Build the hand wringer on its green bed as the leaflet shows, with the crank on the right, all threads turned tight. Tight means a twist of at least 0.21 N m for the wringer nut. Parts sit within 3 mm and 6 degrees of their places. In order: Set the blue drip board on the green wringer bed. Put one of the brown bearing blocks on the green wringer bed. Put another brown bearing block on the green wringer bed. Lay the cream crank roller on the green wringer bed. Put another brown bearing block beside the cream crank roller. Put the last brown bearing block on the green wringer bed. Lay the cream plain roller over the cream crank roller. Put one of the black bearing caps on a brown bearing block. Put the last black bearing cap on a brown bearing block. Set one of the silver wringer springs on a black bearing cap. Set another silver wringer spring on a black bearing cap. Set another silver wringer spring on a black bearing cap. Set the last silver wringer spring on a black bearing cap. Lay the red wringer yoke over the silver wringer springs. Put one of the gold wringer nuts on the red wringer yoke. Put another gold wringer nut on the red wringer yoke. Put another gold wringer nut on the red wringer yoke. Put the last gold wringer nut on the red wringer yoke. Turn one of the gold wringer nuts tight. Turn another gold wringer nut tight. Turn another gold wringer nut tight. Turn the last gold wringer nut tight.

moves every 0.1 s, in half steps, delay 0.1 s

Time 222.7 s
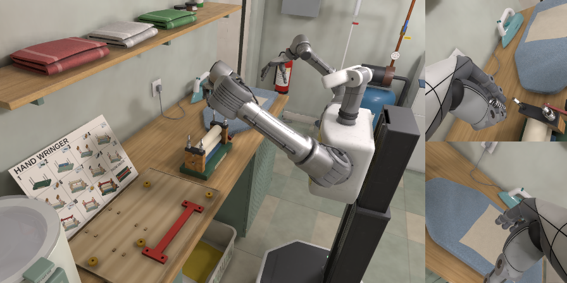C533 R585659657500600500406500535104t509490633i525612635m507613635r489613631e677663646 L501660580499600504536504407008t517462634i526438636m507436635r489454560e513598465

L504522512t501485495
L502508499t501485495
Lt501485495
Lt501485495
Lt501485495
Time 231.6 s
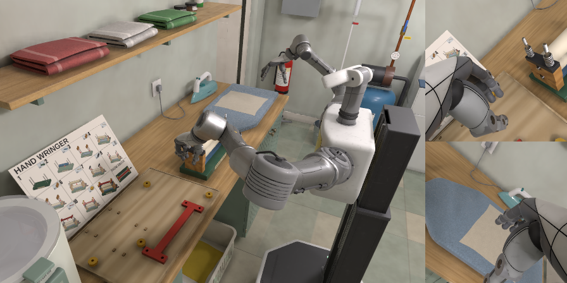C533 R585659657500600500406500535104t509490633i525612635m507613635r489613631e678663645 L479672484499600504577503436030t515472634i526426635m507426635r489456571e534612384

L478538394496484497500
L479542396496484497500
L479546400497486499500
L479552405498486501500
L482564414497486499500
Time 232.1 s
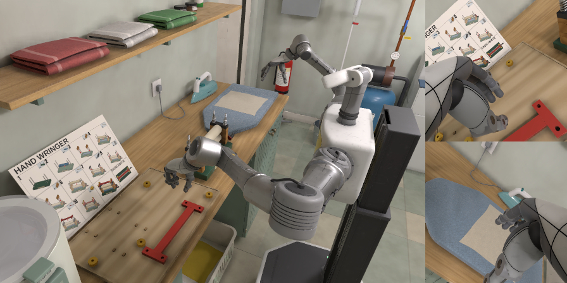C533 R584659657500600500406500535104t509490633i525612635m507613635r489613631e678663646 L473682458500600502585501447030t515472634i526426635m507426635r489456571e546620371

L487570428497488499500
L492562455498492501500
L497546477498494501500
L501524493
hold
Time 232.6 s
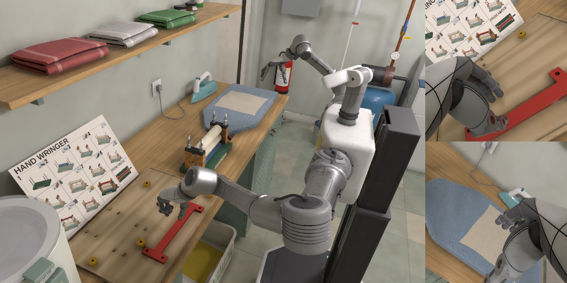C533 R584659657500600500406500535104t509490633i525612635m507613635r489613631e678663646 L469698443500600500589500455030t515472634i526426635m507426635r489456571e550624367

hold
hold
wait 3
L501500502
hold
hold
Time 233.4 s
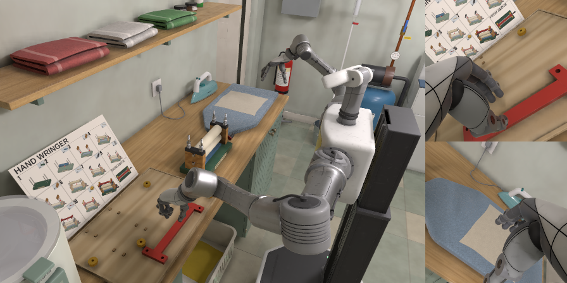C533 R584659657500600500406500535104t509490633i525612635m507613635r489613631e678663646 L469699443500600500590500456030t515472634i526426635m507426635r489456571e550625368

hold
L504516498t499504500i500496500m500496500
L504536498500498500500t499506500i500495500m500495500
L504552498t499505500
L502556499
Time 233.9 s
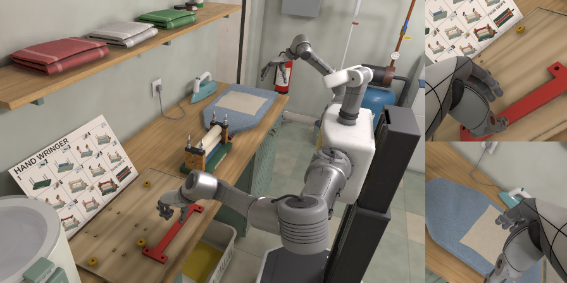C533 R585659657500600500406500535104t509490633i525612635m507613635r489613631e678663646 L470703443500600500590500456036t514475634i526423635m507423635r489456571e549625368

L502548499e479504511
L501534497
L502516499
hold
hold
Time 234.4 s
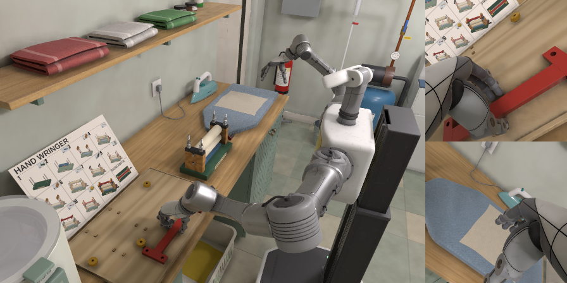C533 R584659657500600500406500535104t509490633i525612635m507613635r489613631e678663646 L469713443500600500590499456040t514478634i526421635m507421635r489456571e545626370

Lt500498500i500502500m500502500
Lt501495500i500505500m500505500
Lt501492500i500509500m500509500
Lt502490500i500511500m500510500
Lt502490501i500512500m500511500
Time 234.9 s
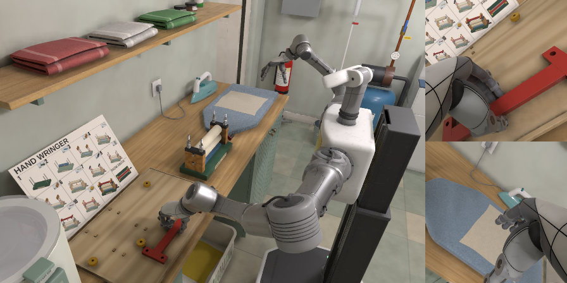C533 R584659657500600500406500535104t509490633i525612635m507613635r489613631e678663646 L470713443500600500590500456029t515472634i526426636m507427635r489456571e545626370

Lt500497500i500502499m500501499
Lt500493497i499504498m500505497r500500499
Lt501482493i498509496m499509495r500500497
L502496499t502476491i498513496m499513495
L502482499t502477492i498513496r500500497
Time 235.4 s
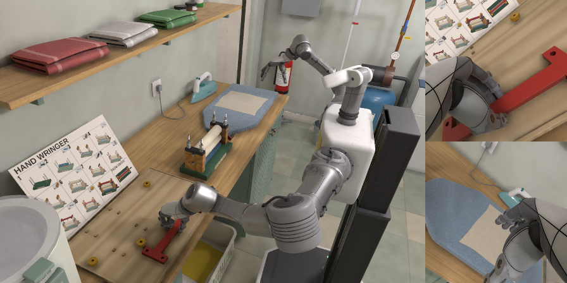C533 R584659657500600500406500535104t509490633i525612635m507613635r489613631e678663646 L469714443500600500590500456023t515469634i526430635m507429635r489456569e545627370

L502460499t502477492i498514496m499513495r500500497
L502432504t502477492r500500497
L506408511t502477492i498513496r500500497
L509394525t502476492r500499497
L510392540t502476492r500499497
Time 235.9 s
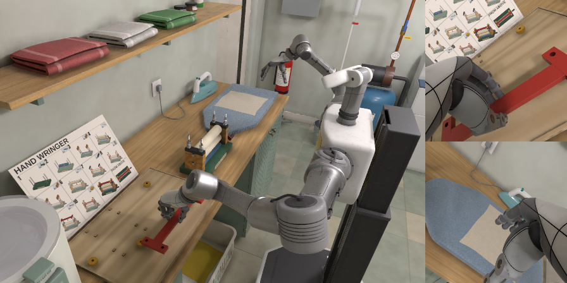C533 R584659657500600500406500535104t509490633i525612635m507613635r489613631e678663646 L470699444500600500590500456022t515469634i526430635m506430635r489456565e549625368

L513398554t502476492r500499497
L516406569t502476492
L519416578t502476492r500499498e462464536
L520424586t502476492e457458543
L521432593500498500500t502476492r500499499e452456550
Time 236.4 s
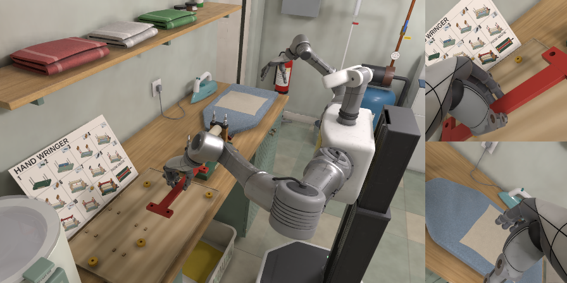C533 R584659657500600500406500535104t509490633i525612635m507613635r489613631e678663646 L474676460500600500590500456022t515469634i526430635m506430635r489454561e545619372

L523440596t502476492e449456558
L524448598t501476492e450454564
L525454600t501476492e451452571
L524460602t501476492e451452578
L525464604t501476492e453454583
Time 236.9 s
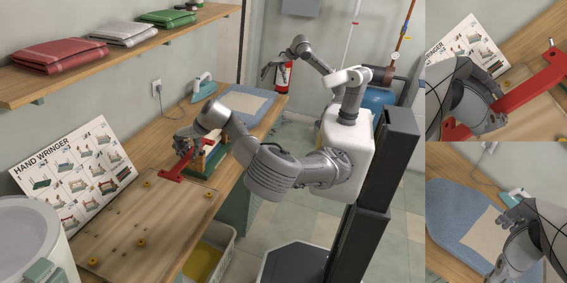C533 R584659657500600500406500535104t509490633i525612635m507613635r489613631e677663646 L480663486500600500590499457022t515469634i526430635m506430635r489454560e533607388

L525470604t501476492e457458590
L526472606t501476492e462460595
L526478606t501476492e464462600
L526482606t501476492e468466603
L526486606t501476492e472472605
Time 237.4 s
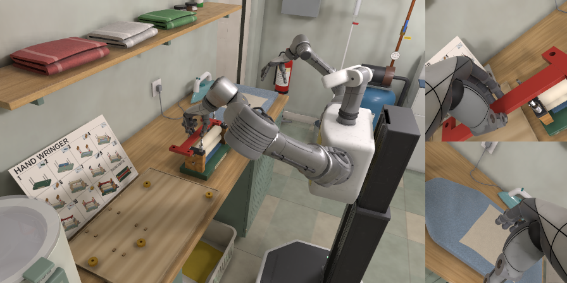C533 R584659657500600500406500535104t509490633i525612635m507613635r489613631e678663646 L486656514501600499590499457022t515469634i526430635m506430635r489454560e523596411

L526492606t501476492e477478607
L526500606t501476492e481484610
L526506606503498501500t501476492e483490610
L525518600t501476492e484498608
L521528588t501476492e486508598
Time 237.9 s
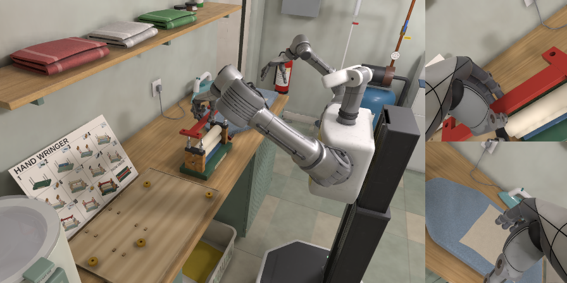C533 R584659657500600500406500535104t509490633i525612635m507613635r489613631e678663646 L493657542501600500591499458022t515469634i526430635m506430635r489454560e518590439

L515534558t500476492e486516568
L508534528t500476492e488518538
L502520504t500476492
Lt500476492
Lt500476492
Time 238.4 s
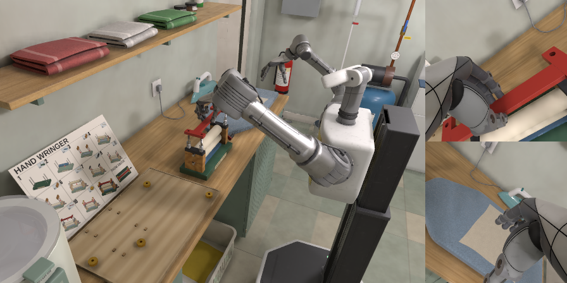C533 R584659657500600500406500535104t509490633i525612635m507613635r489613631e677663646 L496665553501600500591500458022t515469634i526430635m506430635r489454560e515593454

Lt500476492
Lt500476492
Lt500476492
Lt500476492
L502496495t500476492m500511496
Lt500476492
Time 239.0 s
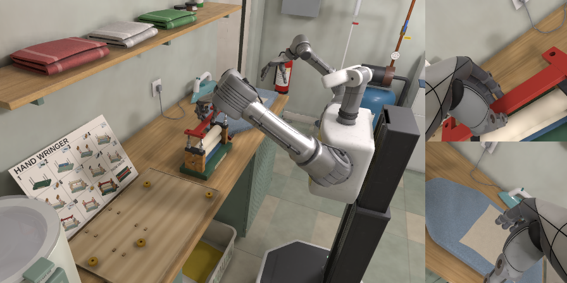C533 R584659657500600500406500535104t509490633i525612635m507613635r489613631e678663646 L496665553500600500591500458022t515469634i526430635m506430635r489454560e515593454

Lt500476492
Lt500476491
Lt500476492
L503498496498500501500t500476492
L505502497t500476492
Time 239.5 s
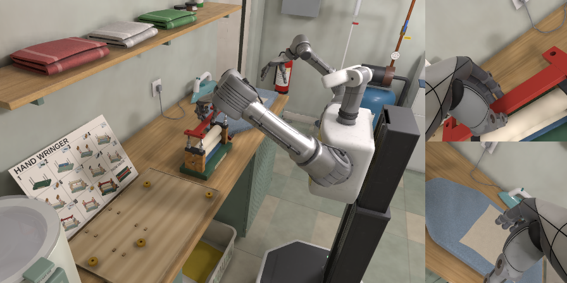C533 R584659657500600500406500535104t509490633i525612635m507613635r489613631e678663646 L496665553500600500591500458022t515469634i526430635m507430635r489454560e515593454

L505506497t499476492
L504508498t499476492
L503508496t499476492
L501508497t499476492
L501508497t499476492
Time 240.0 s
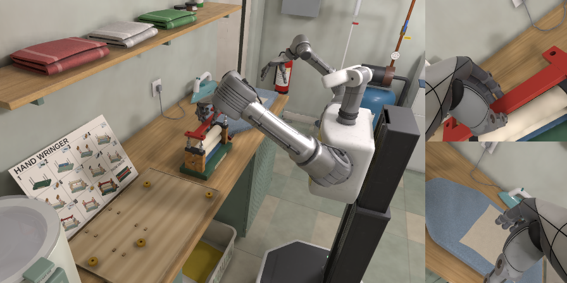C533 R584659657500600500406500535104t509490633i525612635m507613635r489613631e678663646 L496667553500600499591500458022t515469634i526430635m507430635r489454560e515593455

L501508497t499476492
L503508496t499476492
L503508496t499476492
L503506496t499476492
L501506497t499476492
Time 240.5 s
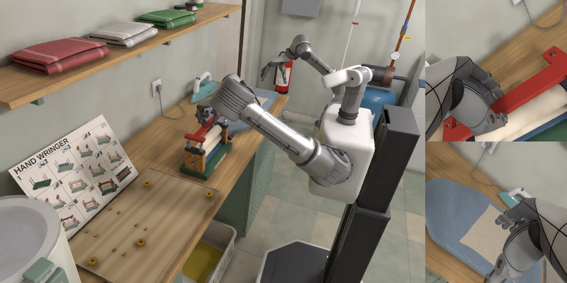C533 R584659657500600500406500535104t509490633i525612635m507613635r489613631e678663646 L496670553500600499591500458022t515469634i526430635m507430635r489454560e514595455

L502508499t499476492
L502508499t499476492
L503508496t499476492m500512495
L502508495t499476492
L503508496t499476491
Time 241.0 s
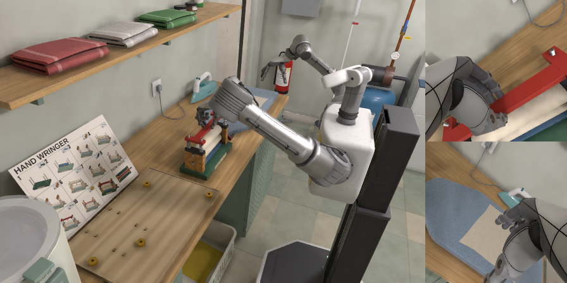C533 R584659657500600500406500535104t509490633i525612635m507613635r489613631e678663646 L496673553500600499591500458022t515469634i526430635m507430635r489454560e513596456

L501506497t499476491
L501504497t499476491
Lt499476492
Lt499476492
Lt499476492
Lt499476492
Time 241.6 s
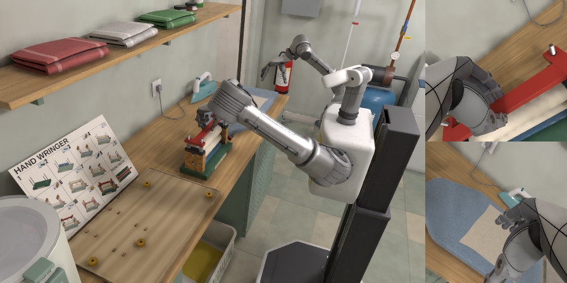C533 R585659657500600500406500535104t509490633i525612635m507613635r489613631e678663646 L496675553500600500591500458022t515469634i526431635m508430635r489454560e512598456

L503500496498502501500t499488497i499506499m499506498
Lt500499500i500501500m500501500
Lt500501500i500499500m500499500
hold
L501490497t500501500i500499500m500499500
L501468497m500499500e512482501
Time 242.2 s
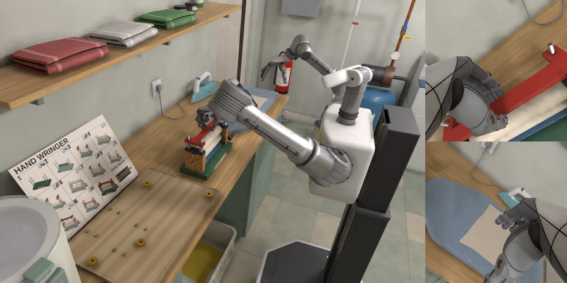C533 R585659657500600500406500535104t509490633i525612635m507613635r489613631e678663646 L496675553500600499590500457026t515471634i526429636m508428636r489454560e512598456

L489446488t499504500i500495500m500495500r500500501e517474484
L467434468503498501500t499507500i500492500m500492500r500502505e514478461
L444444446m499493500r500501506e506492443
L424466429500498500500i499496500r500501506e499506433
L413490421r500501506e492520434
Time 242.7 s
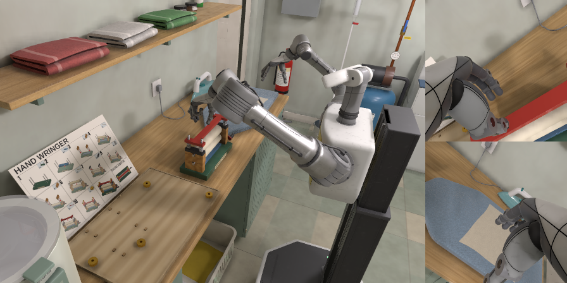C533 R585659657500600500406500535104t509490633i525612635m507613635r489613631e678663646 L488662546499600500591500458040t514478634i526421636m507421636r489455565e515593448

L413506419e490526438
L416514422500498500500r500501503e490530442
L417522424e491532448
L417528424r500500501e491534453
L420534425501498502500e490536455
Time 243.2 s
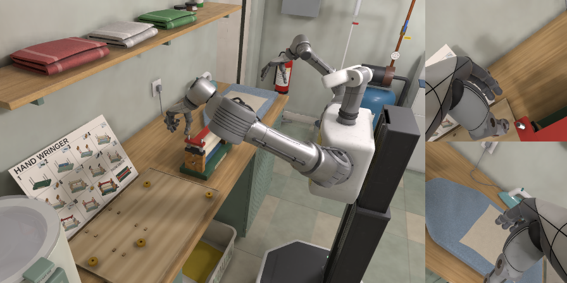C533 R585659657500600500406500535104t509490633i525612635m507613635r489613631e678663646 L465666527500600499591499459042t514478634i525420636m507420636r489457571e513599432

L420542425e489540461
L423548427e488542468
L425556431500498500500e488542473
L430564435e486544478
L439576444501498502500e483548484
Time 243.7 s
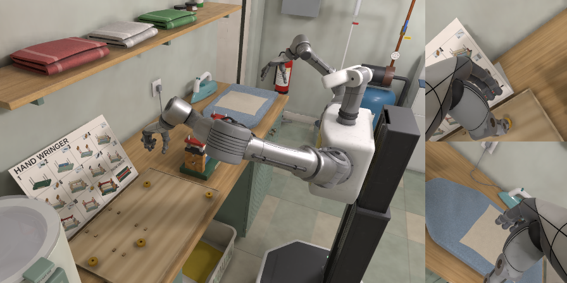C533 R585659657500600500406500535104t509490633i525612635m507613635r489613631e678663646 L444678509501600499592499460042t514478634i525420636m507420636r489456571e510609422

L450584452501498502500e481552490
L466580466e482548496
L484564482e487536500
L496540493
L501516497
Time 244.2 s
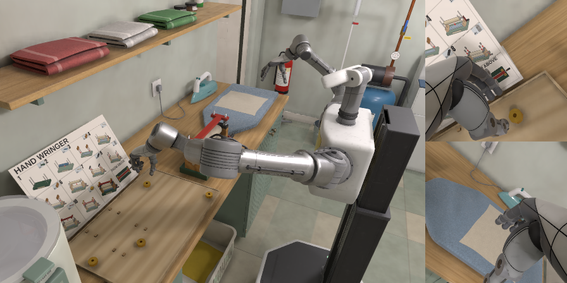C533 R584659657500600500406500535104t509490633i525612635m507613635r489613631e678663645 L434697500500600499592499461042t514478634i525420636m507420636r489456571e506620419

hold
hold
hold
L502518499503498501500
L502538499
L502554499
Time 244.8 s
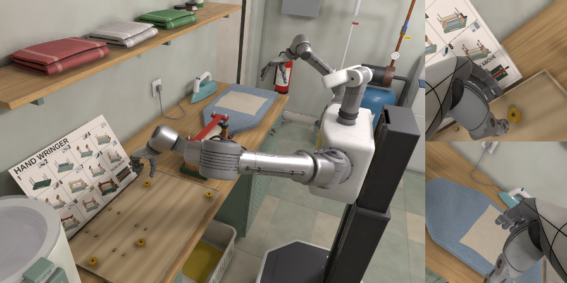C533 R585659657500600500406500535104t509490633i525612635m507613635r489613631e678663645 L434699501500600500592500462042t514478634i525420636m507420636r489456571e506622419

L501558497
L503550496
L504536498
L502518499
hold
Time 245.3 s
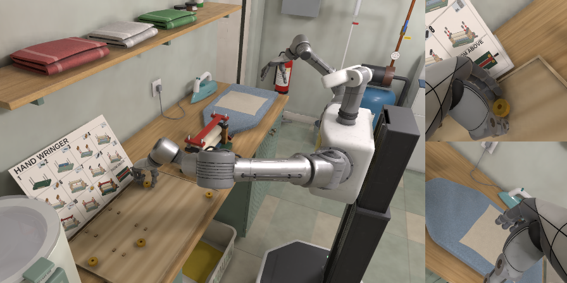C533 R584659657500600500406500535104t509490633i525612635m507613635r489613631e678663645 L434713501500600500593500462042t514478634i525420636m507420636r489456571e503630419

hold
hold
Lt500497501i500504500m500504500
Lt501494501i500508500m500508500
Lt501491500i500511500m500510500
Lt502489500i500511500m500511500
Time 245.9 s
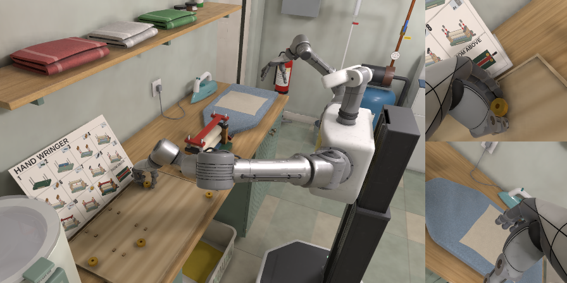C533 R585659657500600500406500535104t509490633i525612635m507613635r489613631e678663645 L434713501500600500592500462033t514475635i525426636m507425636r489456571e503631419

Lt502489500i500506500m500506500
Lt500501500
Lt500494498i499504499m500504498r500500499
Lt501487495i499508497m500507496r500500497
Lt502480494i499509497m499509496
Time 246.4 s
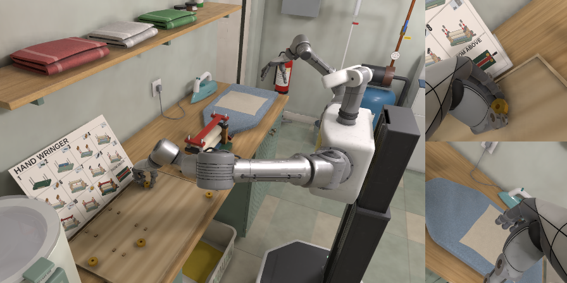C533 R585659657500600500406500535104t509490633i525612635m507613635r489613631e678663645 L434713501500600500593500462021t515470635i525433636m507432636r489456571e503631419

Lt502481494r500500497
L504488498t502480494i499509497m499509496r500500497e501488506
L503470496t502481494r500500497
L504444500500506500500t501481494r500500497
L512416505500516500500t501481494i498509497r500499497
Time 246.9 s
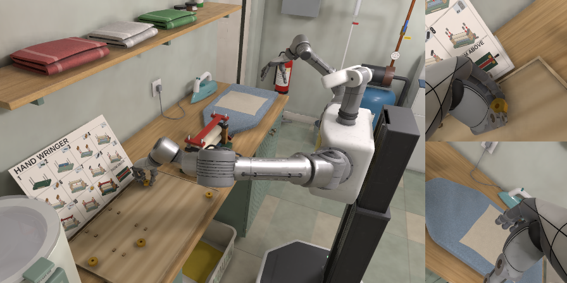C533 R584659657500600500406500535104t509490633i525612635m507613635r489613631e678663645 L434710501500600500592500462019t515468634i526434635m506432635r489456566e503629419

L525400514500528500500t501482494r500499497
L539396523500534500500t501482494r500499497e524440494
L551402532500538500500t501482495e522442500
L559410539500540500500t501481495m500509497r500499498
L567420542499542498500t501481495
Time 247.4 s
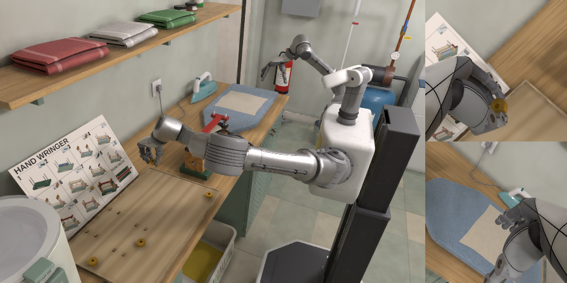C533 R585659657500600500406500535104t509490633i525612635m507613635r489613631e678663646 L443686506499600501579501438019t515468634i526434635m506432635r489455561e509615417

L570426542499540498500t501481494r500498499
L574432547499540498500t501481494m500510496
L579436551500542500500t501481494
L585442555502540499500t501482494e507476517
L587450554501536497500t501482494e505476522
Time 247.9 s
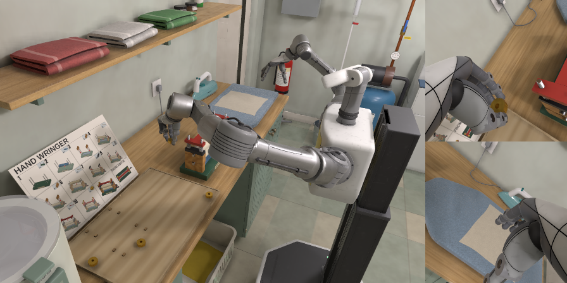C533 R585659657500600500406500535104t509490633i525612635m507613635r489613631e678663645 L462668519499600501552501414019t515468634i526434635m506432635r489453560e513607417

L577470548499530498500t501481494
L553496533499520498500t501481494
L530510518501512497500t501481494
Lt501482494
L504500498t501482494
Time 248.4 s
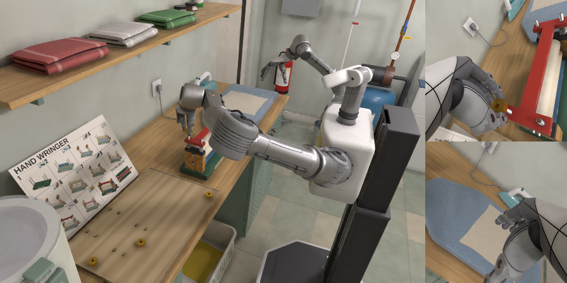C533 R584659657500600500406500535104t509490633i525612635m507613635r489613631e678663646 L476665528500600500534500406019t515468634i526434635m507432635r489453560e513604421

Lt501482494
Lt501482495
Lt501482495
L501500497t501482495
L502502499t501481494
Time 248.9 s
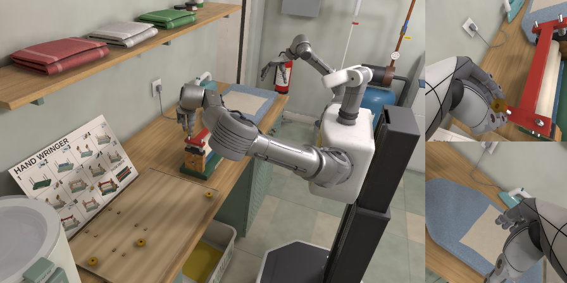C533 R585659657500600500406500535104t509490633i525612635m507613635r489613631e678663646 L476665528500600501534500406019t515469634i526434635m507432635r489453560e513604421

L504506498t501481494
L504508498t501481494
L501508497t501481494
L501508497t501481494
L501508497t501481494i498510497
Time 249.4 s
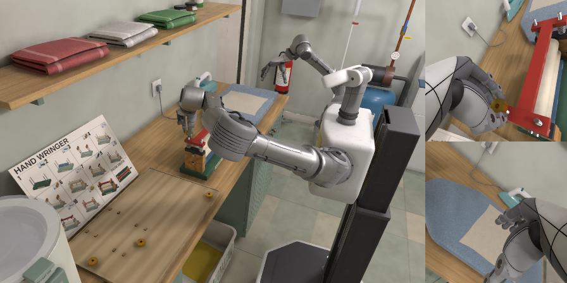C533 R585659657500600500406500535104t509490633i525612635m507613635r489613631e678663646 L476667528501600501534500406019t515468634i526434635m507432635r489453560e513605421

L503508496t501481494
L503508496t501481494
L501508497t501481494
L501508497t501481495
L501508497t501481494
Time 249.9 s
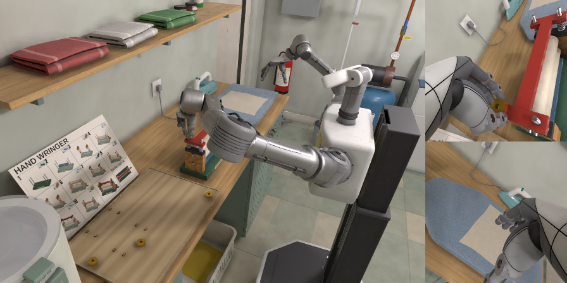C533 R585659657500600500406500535104t509490633i525612635m507613635r489613631e678663646 L476669528501600501534500406019t515469634i526434635m507432635r489453560e512606421

L503508496t501481494
Lt501481494
Lt501481494
Lt501481495
Lt501481495
L501500497t500486496i498507498m500507497
Lt500495499i499502499m500503499
Lt500500499i500499500m500499500
Lt500501500
L501496497i500499500m500499500
L503480496t500501500m500499500
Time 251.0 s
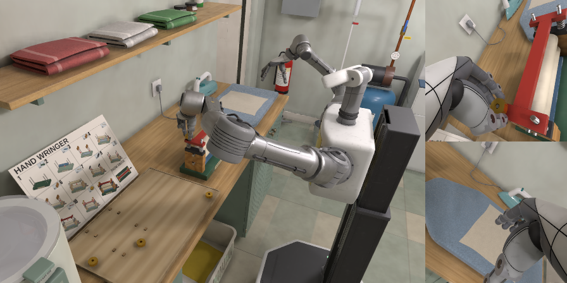C533 R585659657500600500406500535104t509490633i525612635m507613635r489613631e678663646 L476671528501600501534500406022t515470634i526432636m507431636r489453560e512607421

L503460494t500502500i500497500m500497500e509482500
L514444475500510500500t499506500i500491500m500493500r500502503e518482482
L527444452500520500500t499509500i500488500m500491500r500503507
L542474429500528500500t499506500i500491500r500503507
L548510414500532500500i500496500r500502507
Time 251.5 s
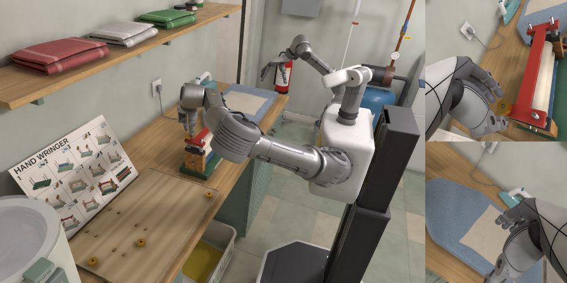C533 R585659657500600500406500535104t509490633i525612635m507613635r489613631e678663646 L479661524500600501528500404036t514476634i526424636m507424636r489455563e515604416

L547538410500536500500
L547552412499538498500r500500503e524536433
L544564420499538498500e522534443
L542570426499538498500r500500501
L540578429497538499500
